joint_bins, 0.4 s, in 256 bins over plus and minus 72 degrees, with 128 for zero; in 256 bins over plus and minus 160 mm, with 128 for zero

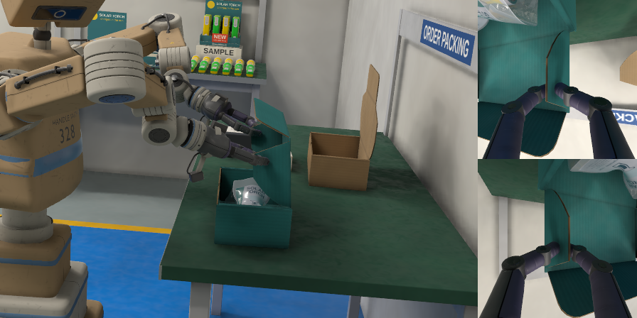R joints 124 38 -119 131 -33 -53 53, 521 -136 966, 88 34 -34, -36 93 0, 0, tips 0 -4 144, 0 9 146. L joints 118 39 -112 131 -36 -53 51, 521 129 966, 87 -35 -34, 38 93 0, 0, tips 0 4 144, 0 -10 146. Torso joints 353. Base. Camera 430 -1566 1347, 3 97 -26, 100 -1 8

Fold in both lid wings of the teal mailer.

127 128 128 131 127 124 129 0 128 128 128 128 128 128 127 128 127 131 128 125 129 0 128 128 128 128 128 128 128 128 128 128
